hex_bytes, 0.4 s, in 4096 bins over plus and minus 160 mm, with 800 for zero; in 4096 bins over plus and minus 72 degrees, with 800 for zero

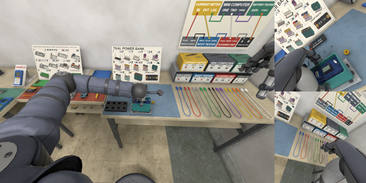R 316 181 223, 0 100 0, 34 0 94, 96, tips 15 -12 123, 21 106 124, 4 106 125, -13 107 122, -28 104 102. L 26 523 430, 0 100 1, -3 1 -100, 64, tips 15 -7 124, 24 -86 125, 6 -86 125, -10 -41 65, -22 -39 58. Base. Camera 620, 0 71 70, 100 0 0

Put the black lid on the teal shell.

8008008008008008000008008008008008008008008008008008008008008008007FA7274C88008008005098008008008007F280080080080080080E801800800800800800800
